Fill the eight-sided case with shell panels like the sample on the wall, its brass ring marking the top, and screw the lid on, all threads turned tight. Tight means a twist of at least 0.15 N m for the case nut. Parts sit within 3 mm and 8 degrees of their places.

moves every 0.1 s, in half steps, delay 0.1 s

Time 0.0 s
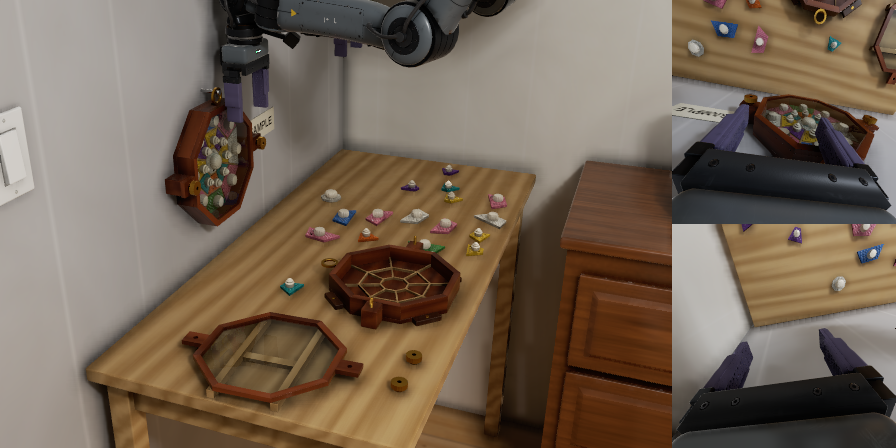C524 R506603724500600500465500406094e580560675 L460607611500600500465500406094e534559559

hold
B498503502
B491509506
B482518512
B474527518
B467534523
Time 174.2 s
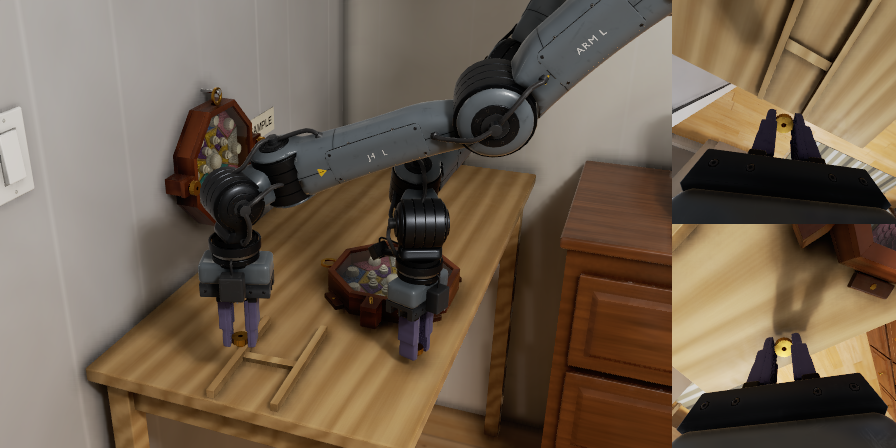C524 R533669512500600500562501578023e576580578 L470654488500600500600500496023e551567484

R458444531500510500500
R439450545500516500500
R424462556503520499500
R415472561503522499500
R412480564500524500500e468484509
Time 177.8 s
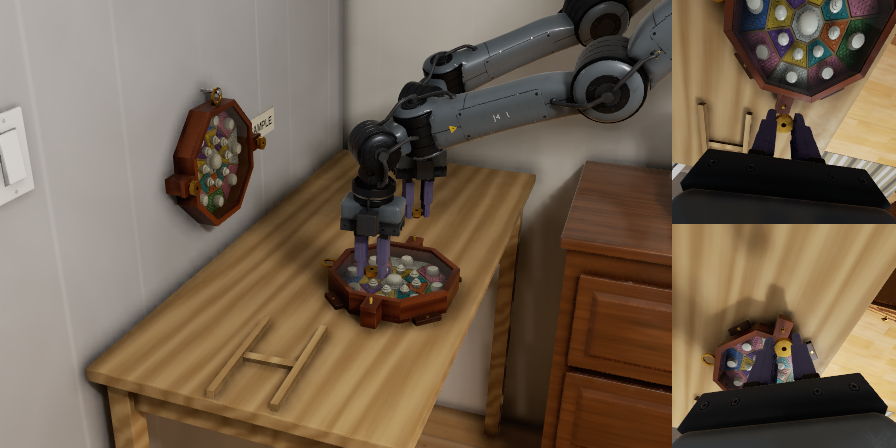C524 R539653599500600500598500518023e616562614 L517653539500600500597500475023e596566518

hold
hold
R500498500
Re503512503 L500498500e504512500
Re507524505 Le507526498
Re507534505 Le508534497
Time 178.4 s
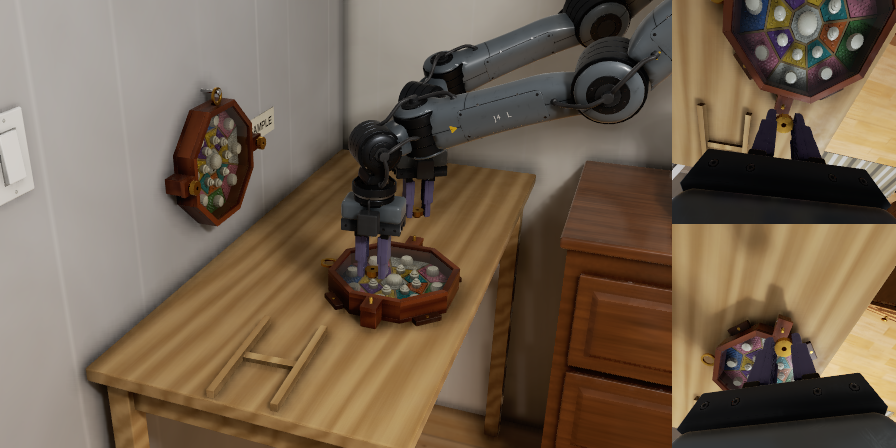C524 R540653599500600500598500518023e617563615 L517653539500600500597500475023e596567518

Re507538505 Le508538497
Re506540502 Le506542496
Re504540500 Le503540493
Re503534499 L500500500e501536492
Re501528498 Le500530494
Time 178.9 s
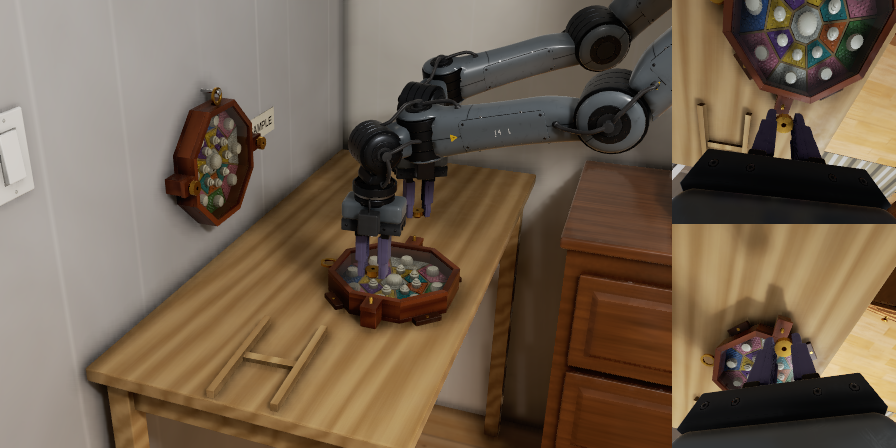C524 R540653599500600500598500518023e619574616 L517653539500600500597500475023e598578516

R500500500
R500502500e499510497 L500502500e499510497
hold
hold
hold
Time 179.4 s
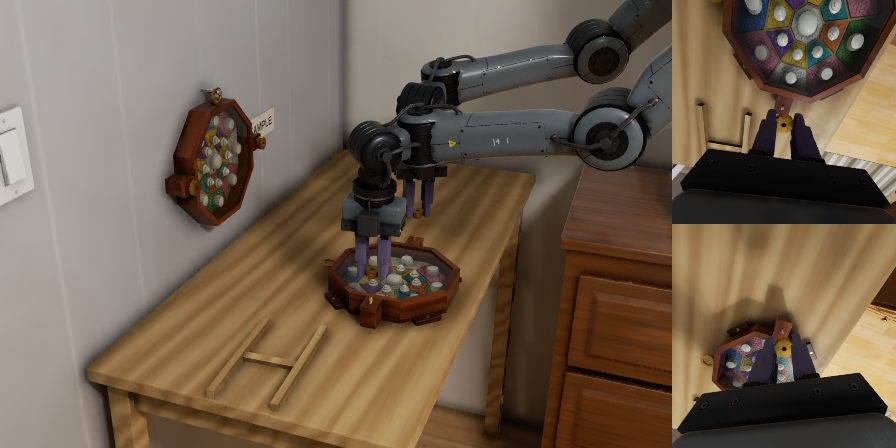C524 R540654599500600500598500518023e619579615 L517654539500600500597500475023e598583515

hold
hold
R503500499 L503500499 B502500500
R507500498 L507500498 B503501500
R509500499 L507498498 B505501500
R514502497 L512498496 B506500500
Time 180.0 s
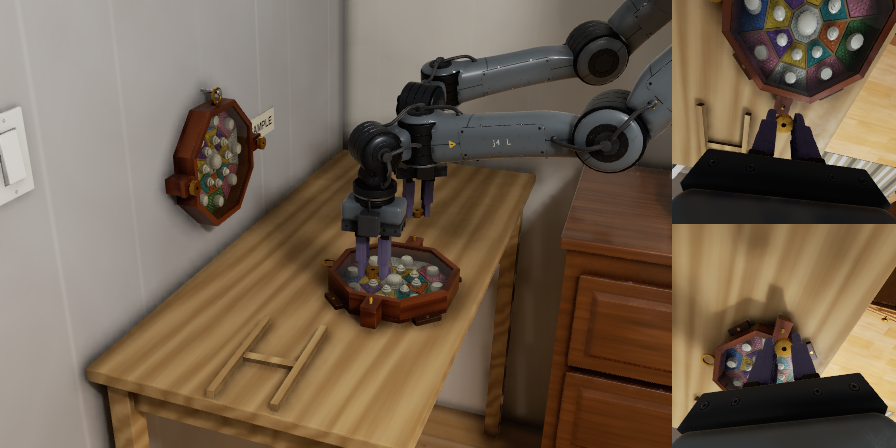C524 R540654599500600500598500518023e619580615 L517654539500600500597500475023e598584515

R514500497 L514500497 B508500500
R519500497 L520502497 B510501500
R521500495 L521500495 B511501500
R524500494 L522500494 B512501500
R527502496 L526500495 B513501500
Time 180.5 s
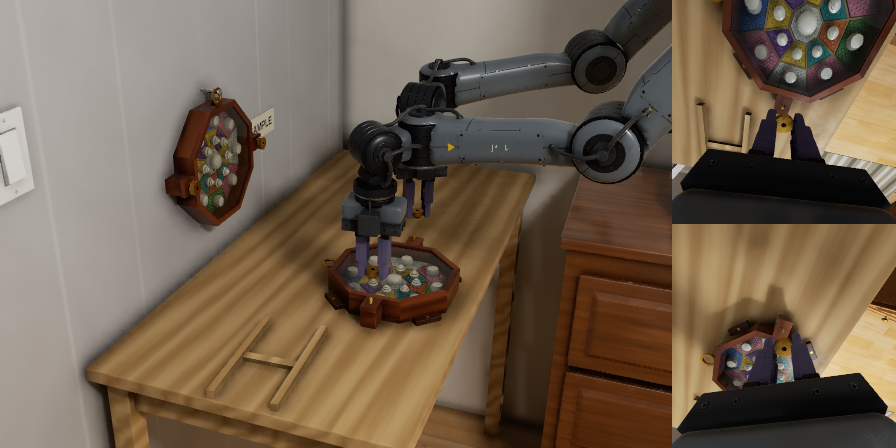C524 R540653599500600500598500518023e619583615 L517654539500600500597500475023e598587514

R526500493 L528500494 B515501500
R529500492 L528500494 B515501500
R528500494 L528500494 B515501500
R531500493 L531500493 B516501499
R531500493 L531500493 B516501499
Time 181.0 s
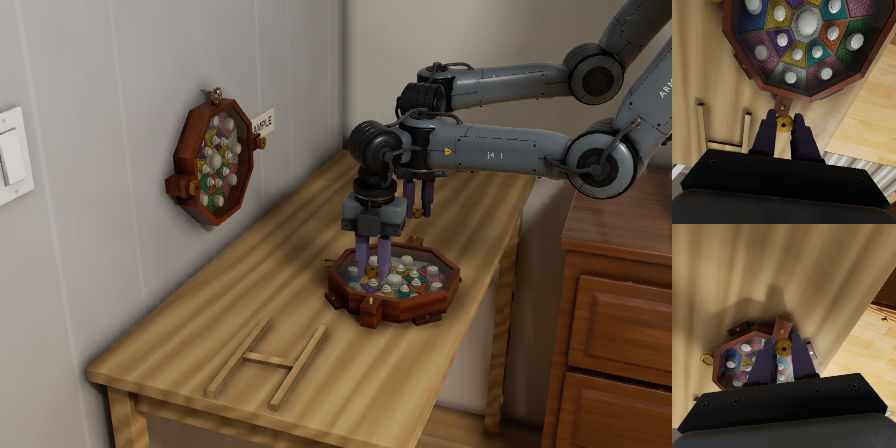C524 R540654599500600500598500518023e618588614 L517654539500600500597500475023e596592510

R528500494 L528500494 B515501500
R530500495 L530502495 B515502500
R528500494 L528500494 B514502500
R524500494 L524500493 B513501500
R524502494 L524500494 B512500500
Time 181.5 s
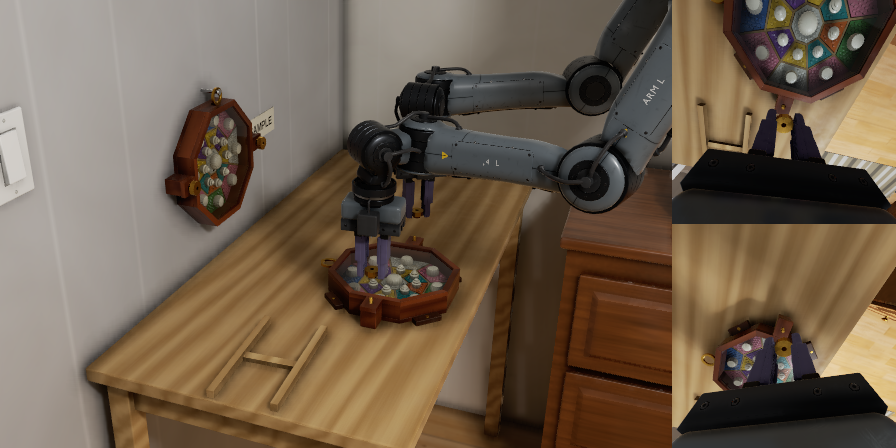C524 R539653599500600500598500518023e617593610 L517653539500600500597500475023e593596505

R523502496 L522502498 B512501500
R519500497 L519500497 B510501500
R515500495 L515500495 B508501500
R514500497 L514500497 B507500500
R509500499 L511500500 B505500500
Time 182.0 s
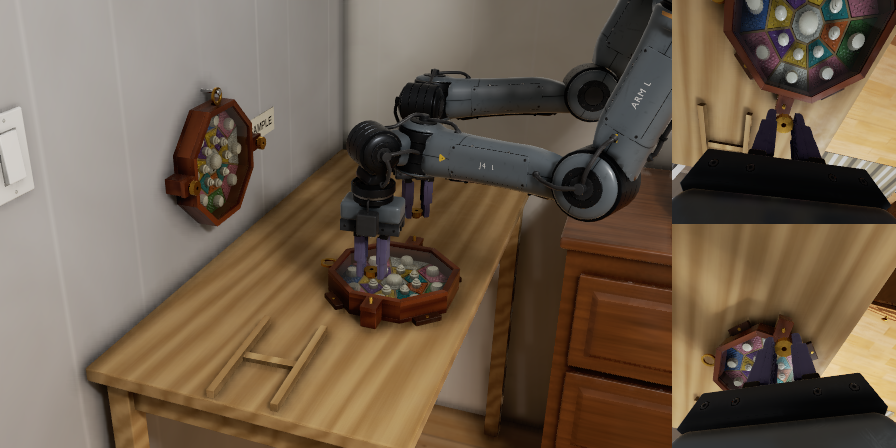C524 R539654599500600500598500518023e617595607 L517654539500600500597500475023e591598503

R504500500 L504500500 B503500500
hold
hold
hold
hold
R498514499 L500514500
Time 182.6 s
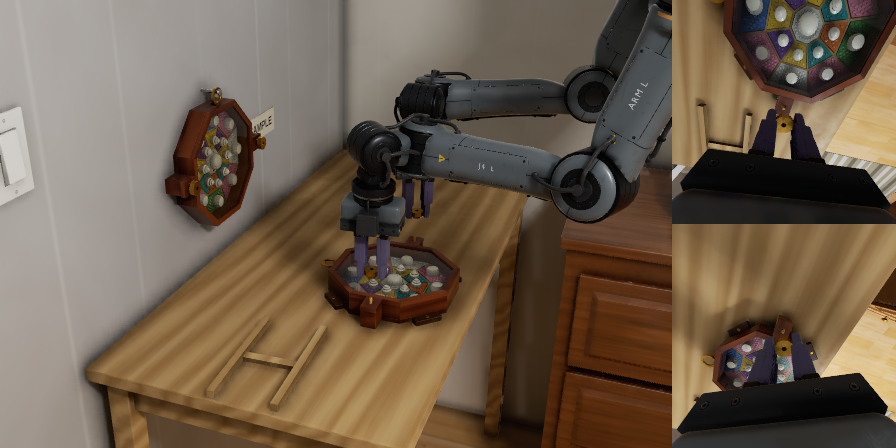C524 R539654599500600500598500518023e617596606 L517654539500600500597500475023e590598502

R496530499e505504543 L500530500
R499534502 L502534501
R500532500 L502532501
R500526500 L498524499
R499518502 L497516501
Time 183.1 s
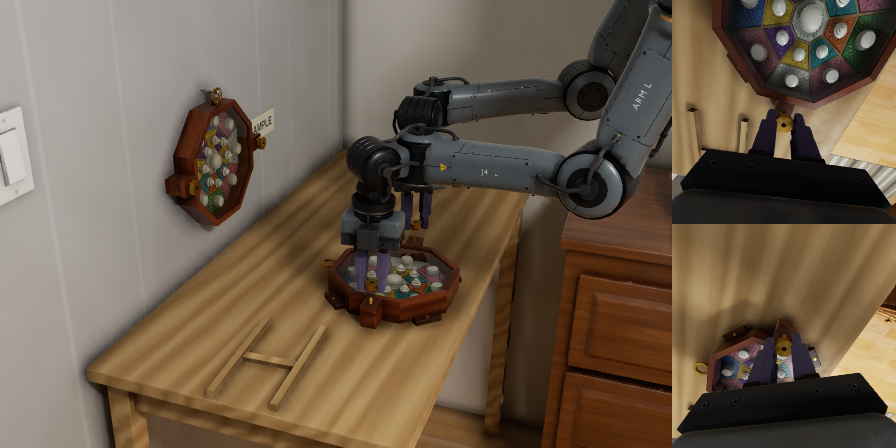C524 R539661599500600500598500518023e617596616 L517661539501600500597500475023e593598508

R500514500 L501514498
R500512500 L500512500
R500506500
hold
R500500500 L500500500
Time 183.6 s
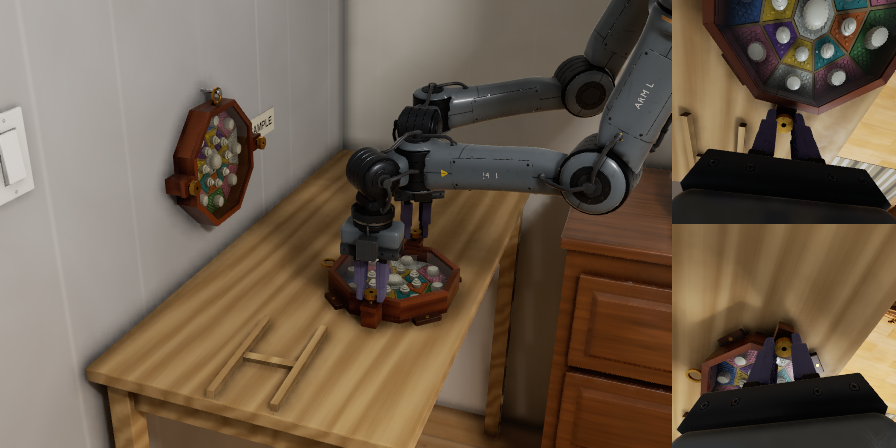C524 R539664599500600500598500518023e617596619 L517664539500600500597500475023e594598511

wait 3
R498500499
hold
hold
R498502499 L500502500
R498504499500508500500 L500504500500508500500
R498502499500546500500 L500504500500546500500
R499502497500586500500 L500502500500588500500
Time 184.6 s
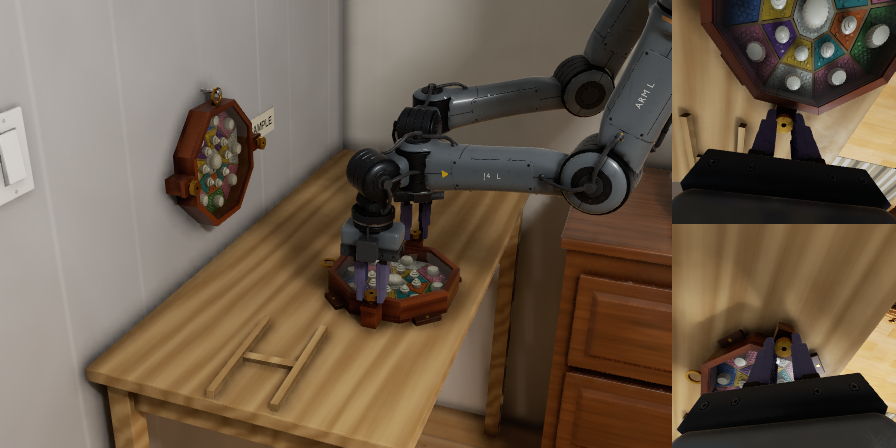C524 R539665599500600500599500515023e616596619 L517665539500600500596500472023e595598511

R499502497500604500500 L501502498500608500500
R499502497499608502500 L501502498500610500500
R499502497499608502500 L501502498500610500500
R499502497500608500500 L501502498500612500500
R499502497499606502500 L501502498500610500500
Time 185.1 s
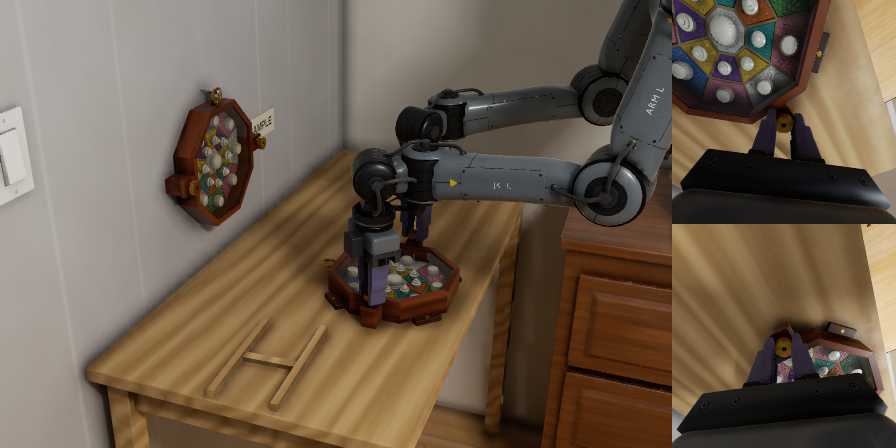C524 R539665599500600500571500429023e624599614 L517665539500600500533500405023e598600505

R499502497499608502500 L499502497500610500500
R499502497500608500500 L498502499500610500500
R499502497500608500500 L498502499500610500500
R499502497499608502500 L498502499500610500500
R499502497500608500500 L498502499500612500500
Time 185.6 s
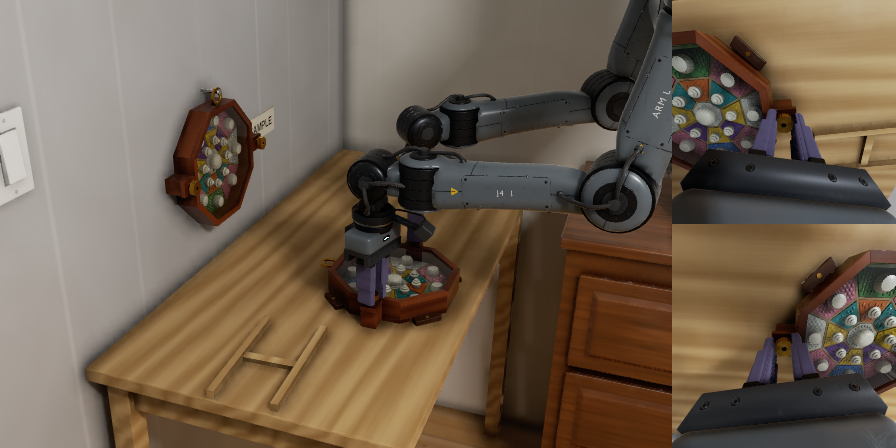C524 R539665599500600500477500403023e628600611 L517665539500600500434500425023e599600501

R499502497500608500500 L498502499500612500500
R497502497500608500500 L498502499500610500500
R497502497500608500500 L498502499500610500500
R499502497500606500500 L498502499500610500500
R498502499500608500500 L497502501500610500500
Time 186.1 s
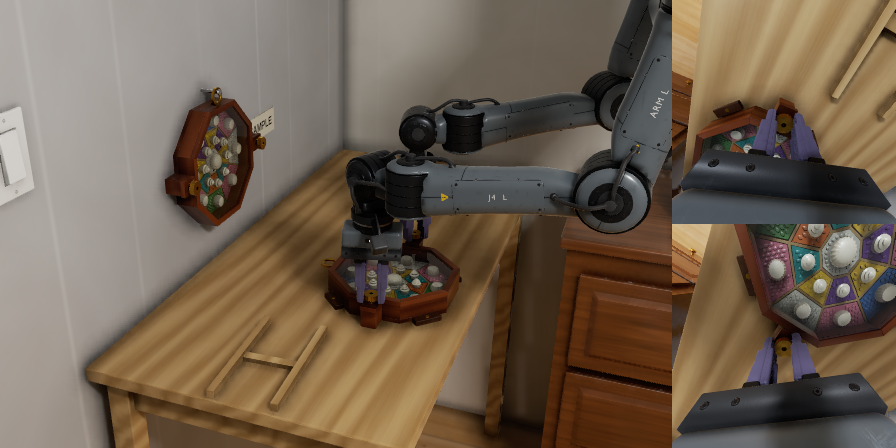C524 R539665599500600500402500480023e627599607 L517665539500600500405500531023e594599499

R498502499500608500500 L497502501500610500500
R498502499500608500500 L497502501500610500500
R498502499500608500500 L497502501500610500500
R498502499500608500500e487494484 L499502502500610500500
R498502499500600500500e495496491 L499502502500602500500
